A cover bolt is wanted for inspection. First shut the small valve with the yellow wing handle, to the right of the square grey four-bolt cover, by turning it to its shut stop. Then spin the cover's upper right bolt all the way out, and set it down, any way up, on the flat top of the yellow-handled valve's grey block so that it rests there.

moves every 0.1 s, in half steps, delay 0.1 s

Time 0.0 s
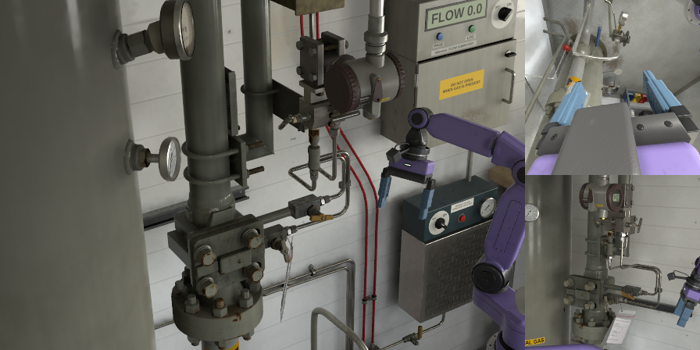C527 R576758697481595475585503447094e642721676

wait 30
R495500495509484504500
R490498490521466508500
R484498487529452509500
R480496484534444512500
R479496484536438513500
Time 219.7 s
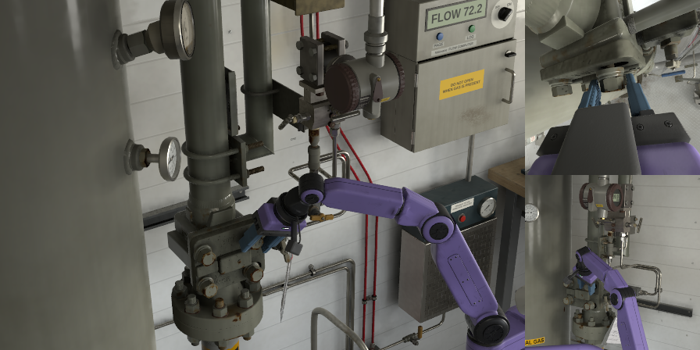C527 R489746645443576530579541546043e585726633

R495496495472496542500
R496496497475498538500
R496498499480498531500
R496500499489498518500
hold
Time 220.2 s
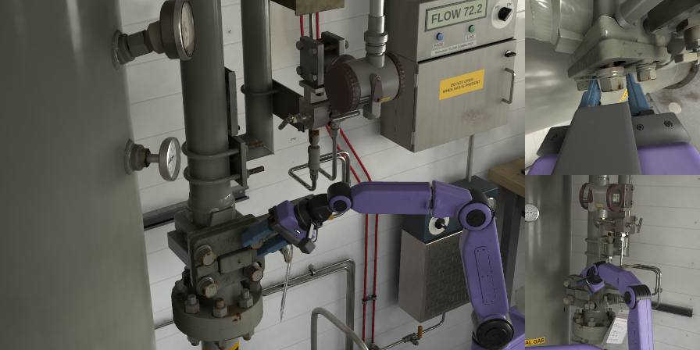C527 R488746643417555512556576533043e602721633

R500500500
hold
R500500500500500500487
hold
hold
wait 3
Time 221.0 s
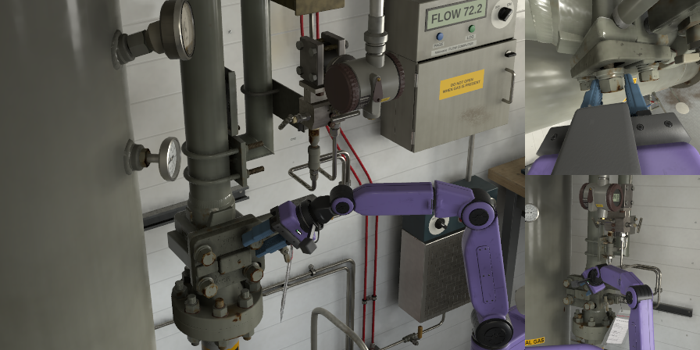C527 R488746643416553511553578532032e603721634

R500500502
R496502499
R491508496500502500490
R489510496500500500490
R489514496500500500490
R488516498503500494500
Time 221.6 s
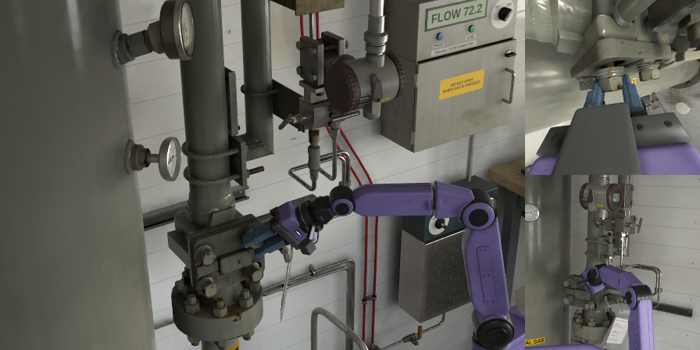C527 R488746643416553512554578532031e603721633

R488518498506498489500
R490520498506498487500
R490520498507498485500
R490520498509498483500
R492522499509500485500
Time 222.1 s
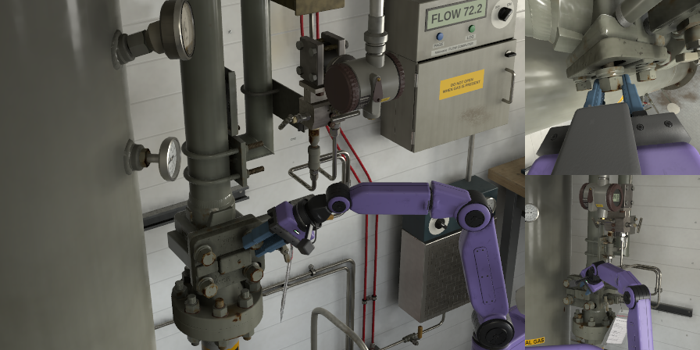C527 R488746643420559515560572535031e600721633

R492522499506500487500
R492522499506498489500
R490524498504498489500
R492524499504500487500
R492524499506500487500
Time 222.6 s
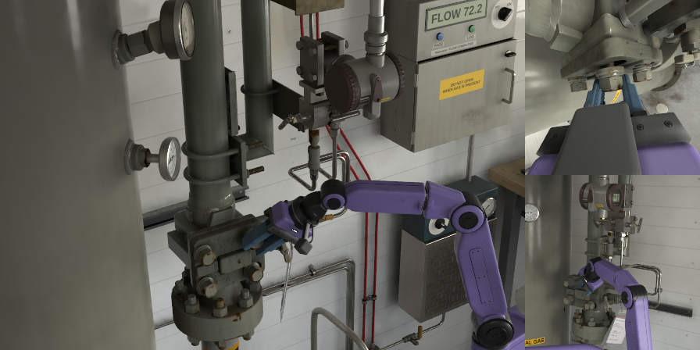C527 R488746644425564518565565539031e597722633

R492526499504500487500
R492526499504500487500
hold
R492526499504500489500
R492528499504500487500
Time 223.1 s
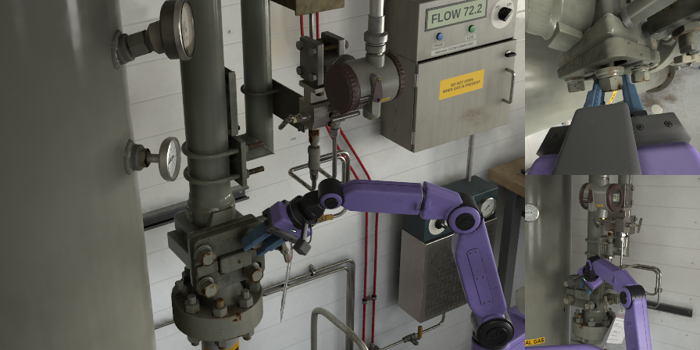C527 R488747644428566520567562541031e596723633

hold
R492528499503498486500
R492528499503498486500
R492528499505500485500
R494528499
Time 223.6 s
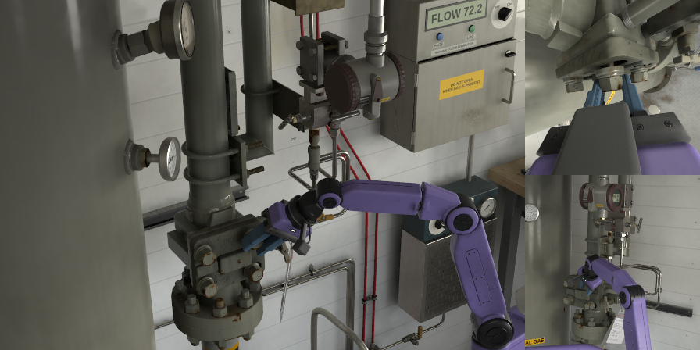C527 R489747644429568521569559542031e594723633

R494528499503498484500
R494528499503498484500
R494528499505500485500
R494528499505500485500
R494528499505500485500
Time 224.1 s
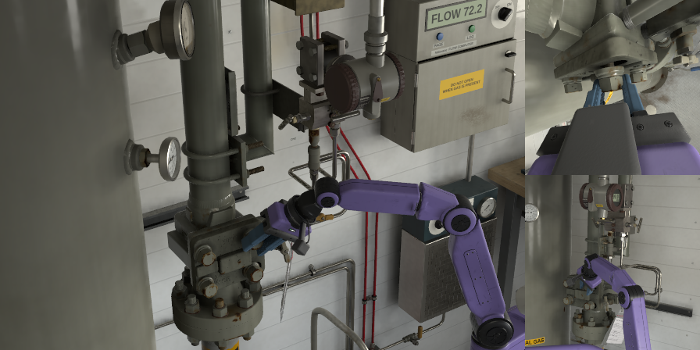C527 R489747644431569522571557542031e593723633

R494528499505500483500
hold
R496528499505498483500
hold
R496528499505500483500
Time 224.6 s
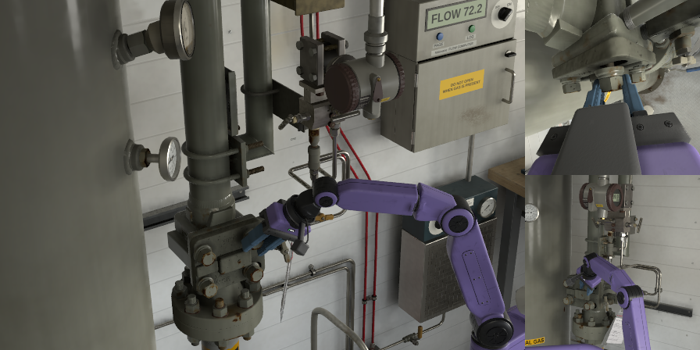C527 R489747644433571523572554544032e592724633

R496528499505500483500
R496528499505500483500
R496528501505500483500
R496528501505500483500
hold
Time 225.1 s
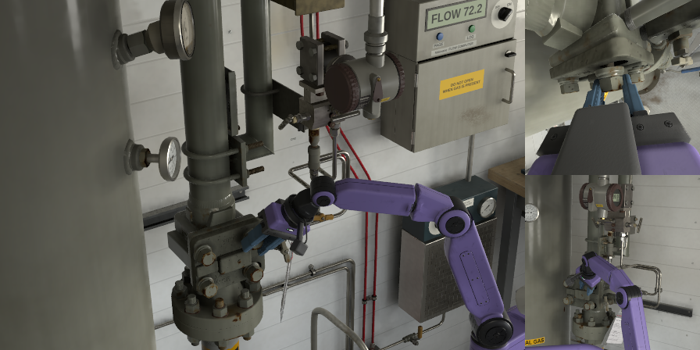C527 R489747644435572525574551544032e590724632

R496528501505500485500
R498528502505498485500
R498528502505498485500
R498528502503500484500
R498526502503500484500
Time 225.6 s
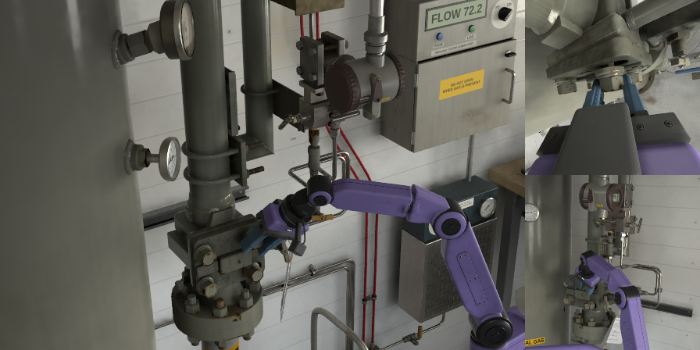C527 R489747644438574527576546546033e588725632

R500524502
R500522502505500485500
R499520504505500483500
R501516504505500483500
R501512504508500481500
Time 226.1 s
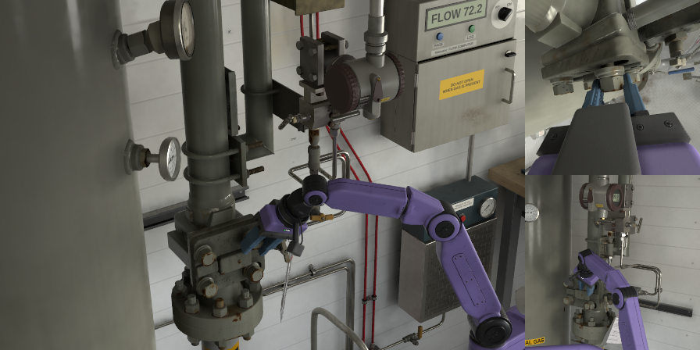C527 R489748644443577529578541547034e585726632

R503510507510500479500
R503508507509500481500
R503506507509500481500
R503504507511500482500
R504504509515502484500
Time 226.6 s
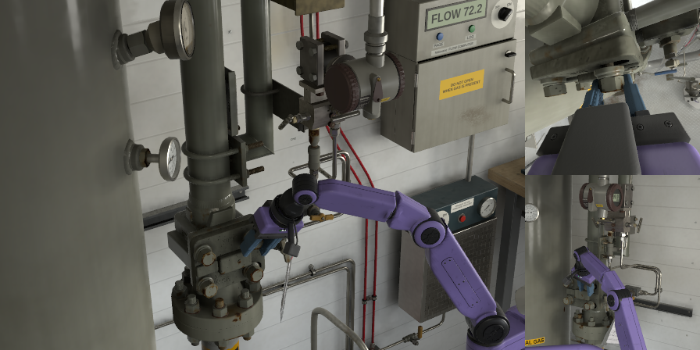C527 R490749644454582534583526549035e575731631

R504504509515502486500
R505504507515502486500
R505504507515502486500
hold
R503504505505500495500
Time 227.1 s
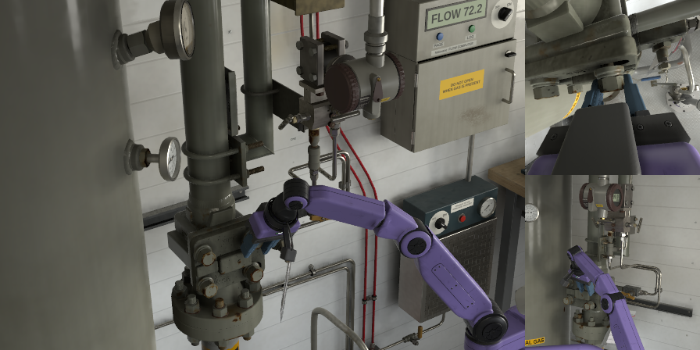C527 R490749645462582543585514550035e570735630

hold
hold
R501498504
R502494502503500494510
R500492502503500496508
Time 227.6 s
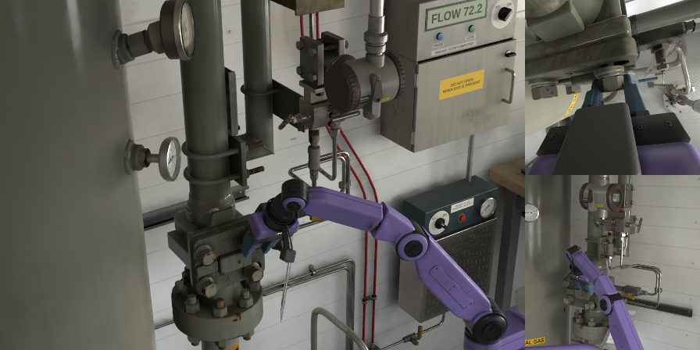C527 R490749645463582544586511550035e569736630

hold
hold
hold
hold
hold
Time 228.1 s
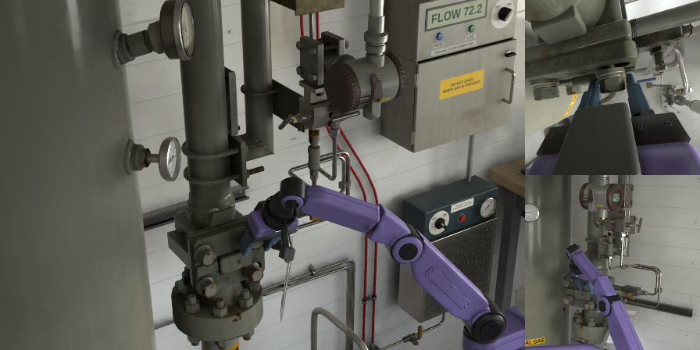C527 R490748645464582545586510551043e567737630

R502498500
R502496500
hold
hold
R496498497485498514500
R495498495471498527500
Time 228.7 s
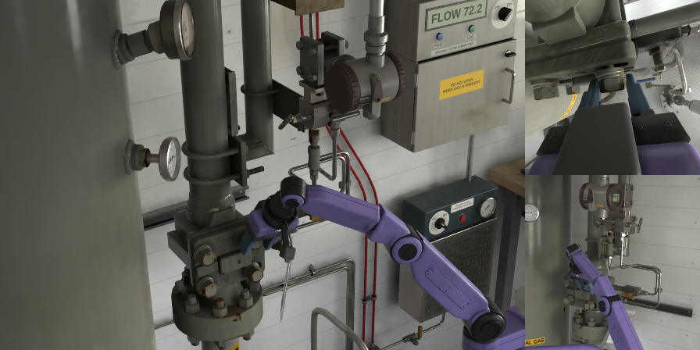C527 R490747645463582544585512551043e570735631

R497498495469498535500
R497498495475500538500
R498496498476500540500
R498496498477500538500
R496498497480500531500
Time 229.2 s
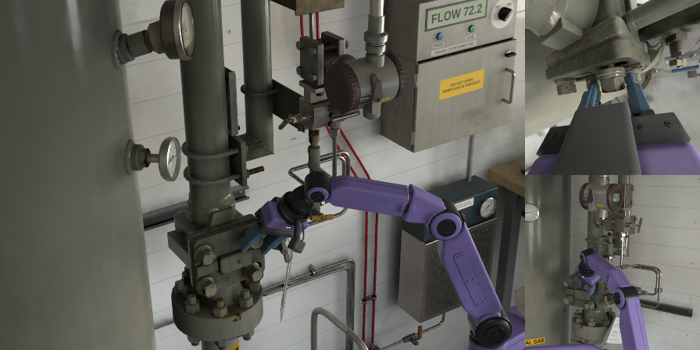C527 R489746644437574524575549544043e589725633

R496500499486500524500
R498500500491500515500
hold
hold
hold
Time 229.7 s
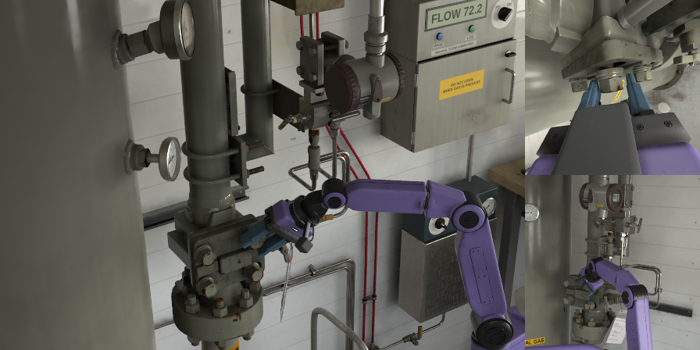C527 R489746644424563516564567537043e598722633

R498500500500498502500
R498500500499498504487
R498500502
R498500500498500502500
hold
hold
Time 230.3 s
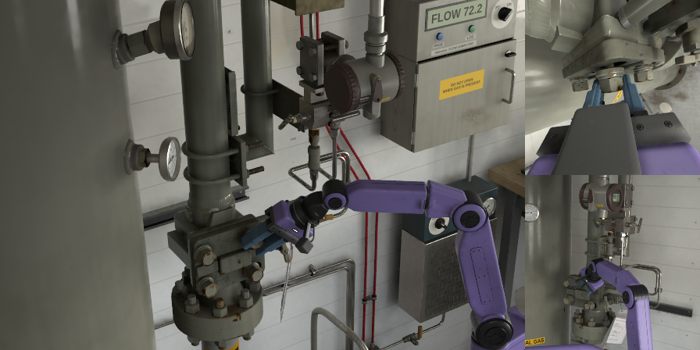C527 R488746644423562515562569537032e599722634

R496504501
R492510499502500500490
R490512498502500500490
R490516498500500498490
R490518498
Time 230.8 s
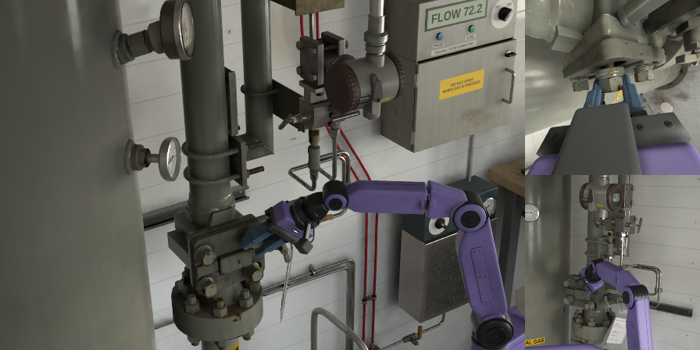C527 R488746644422561515562569537031e599722633

R490518498503500496500
R490520498503500494500
R490522498503500494500
R490522498503500492500
hold
R490524498503500492500
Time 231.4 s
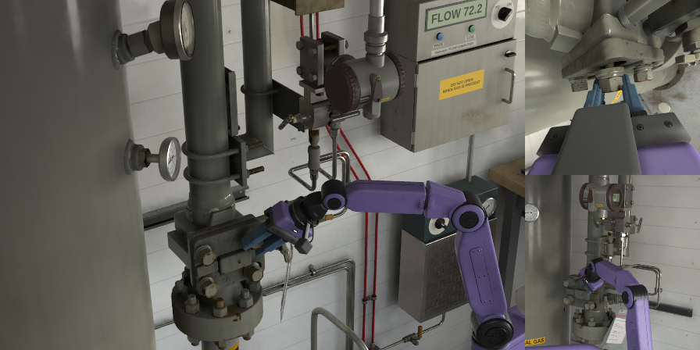C527 R488746644424563516564567538031e598722633

R490524498506500491500
R490526498506500491500
R490526498506498491500
R490528498506498489500
hold
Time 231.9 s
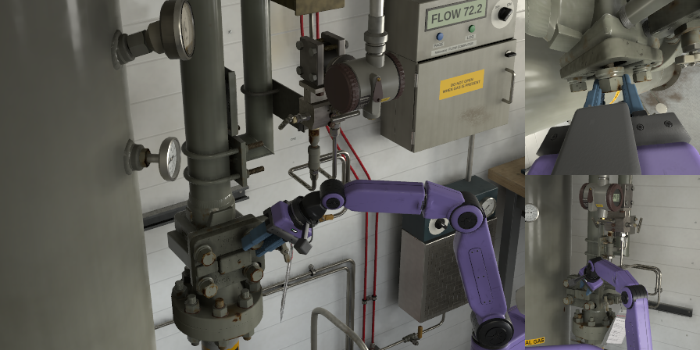C527 R488747644425564517565565539031e597722633

R490528498506498489500
R490528498506498489500
R492528499504498489500
R492528499504498489500
R492528499506500487500
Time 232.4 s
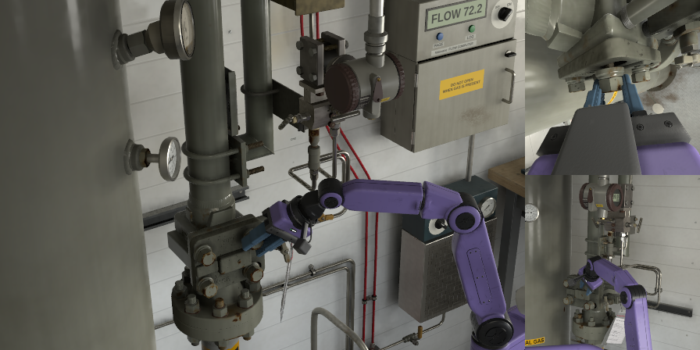C527 R488747644427566519567563540031e596722633

hold
R492528499506498487500
hold
R492528499506500487500
R492528499507500485500
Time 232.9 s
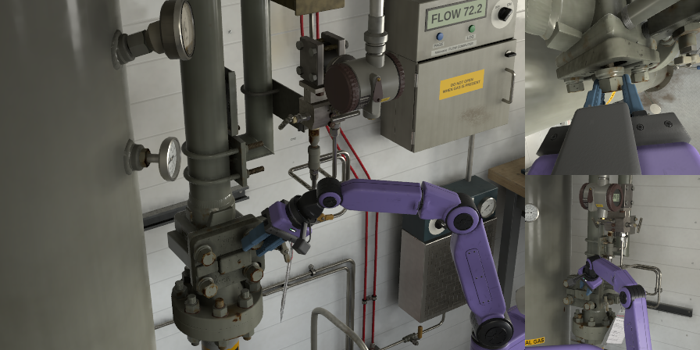C527 R488747644429567520568561541031e595723633

hold
R494528499507498485500
R494530499507498485500
R494530499507500483500
hold
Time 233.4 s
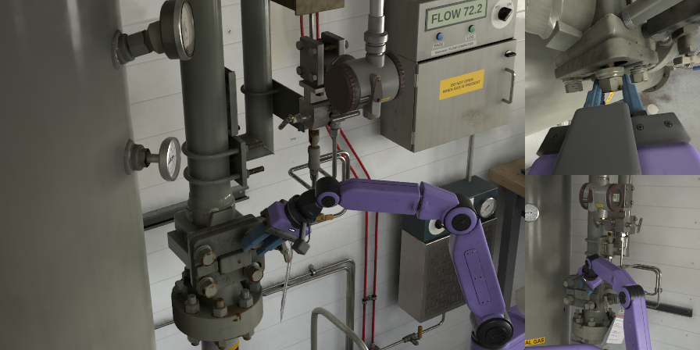C527 R488747644430569521570558542031e594723633

R494530499507498483500
hold
R494530499507500483500
R494530499507500483500
R494530499507500483500
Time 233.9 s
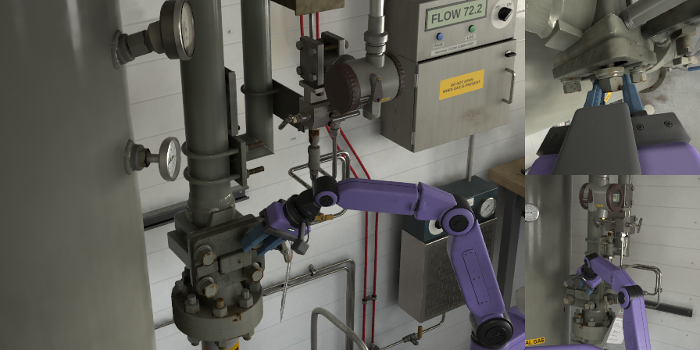C527 R489747644432570522571555543031e592724633

R496530499507500483500
R496530499507500483500
R496530499507500483500
R496530499507500483500
R496530499507500483500
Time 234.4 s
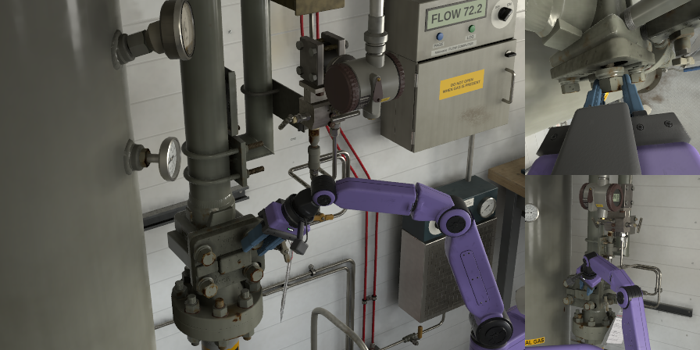C527 R489747644434572523573552544031e591724633

R496530501507500483500
R496530501507500483500
R496530501507500483500
hold
R496530501507500485500
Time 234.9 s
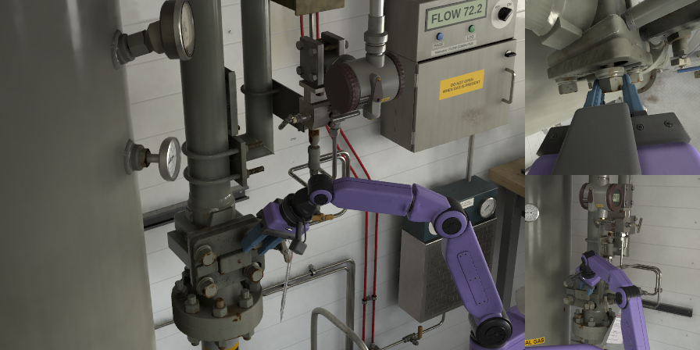C527 R489747644437574525575548545031e589725633

R496530501507500485500
hold
R496530501504500487500
R498528502504500487500
R498528502504500487500
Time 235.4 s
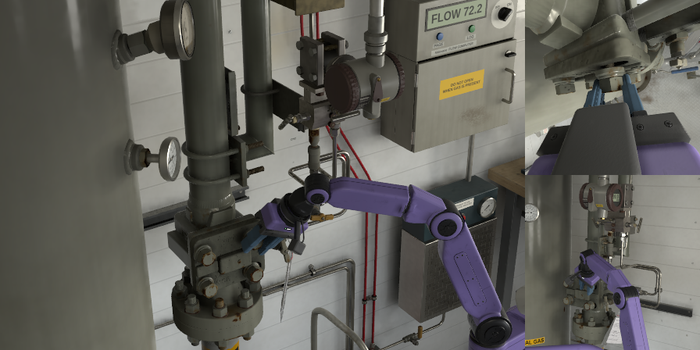C527 R489747644441576527577544546031e587726633

R498526502504500487500
hold
R498526502501500492500
hold
hold
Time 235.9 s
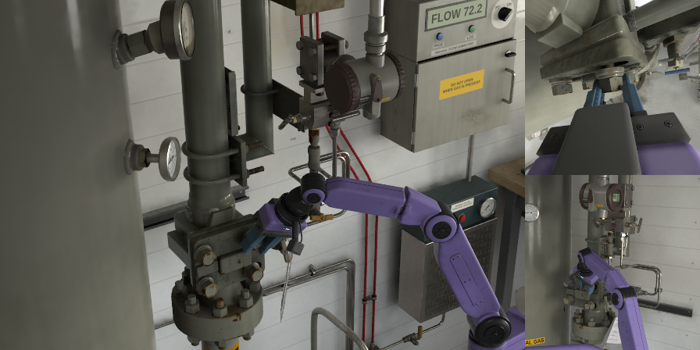C527 R489747644444578529579539548031e584727632

R498524502501500492500
R500520502504500489500
R499518504505500485500
R499514504507500483500
R499514504507500483500
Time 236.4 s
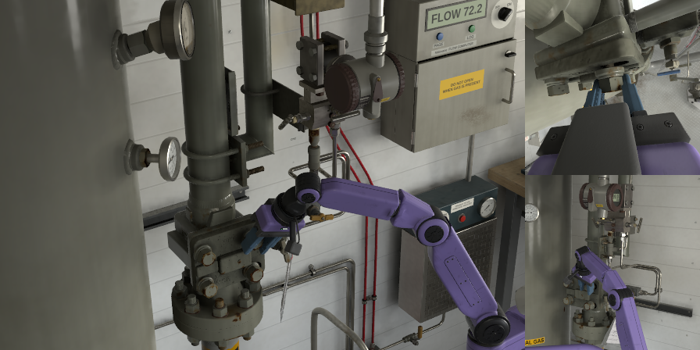C527 R490747644452581533582529549031e578730632

R501514504509500483500
R501514506511500482500
R501516506515502484500
R501516506515502486500
R501516506516502489500
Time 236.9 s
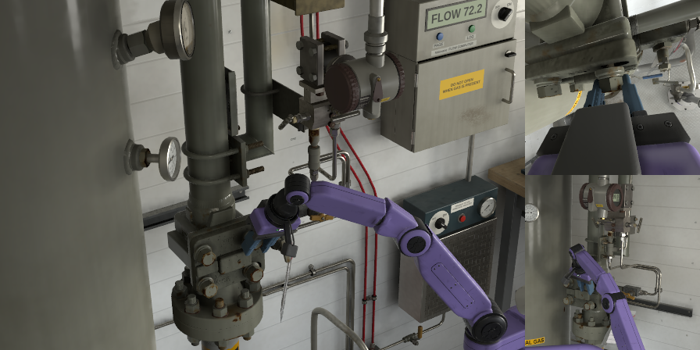C527 R490748645462583541585514551031e569735631

hold
hold
R499508504
R500502502507502495512
hold
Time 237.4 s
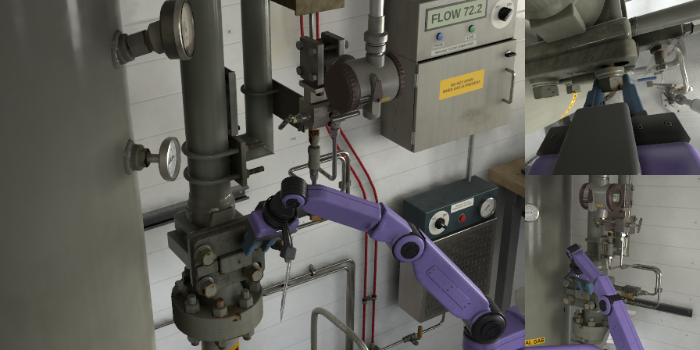C527 R490748645464582544586510551031e566738630

R498502502504500499500
hold
R500498500500500502500
R498496498487500514500
R497494495473498528500
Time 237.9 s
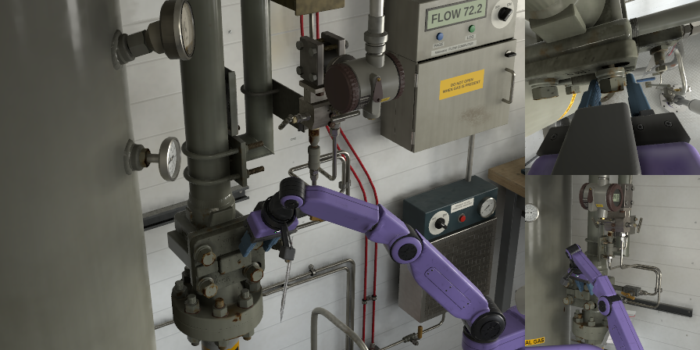C527 R490748645463582543585512551043e566738630

R497494495469498537500
R496496497472500542500
R495498495474500542500
R495496495474498542500
R496496497474498542500
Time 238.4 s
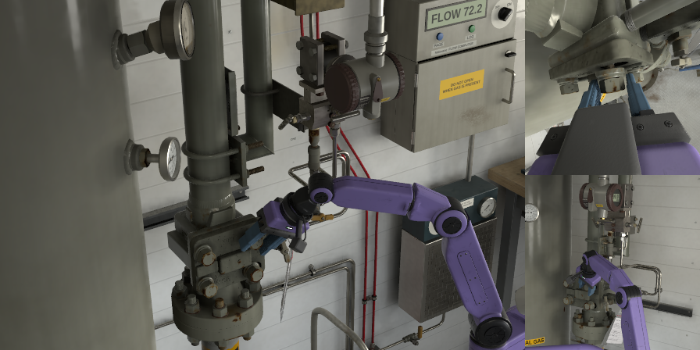C527 R489747644434572522572554543043e589725633

R496496499476500542500
R494496497476500542500
R497496495474500540500
R496496499479500535500
R496496501485500528500
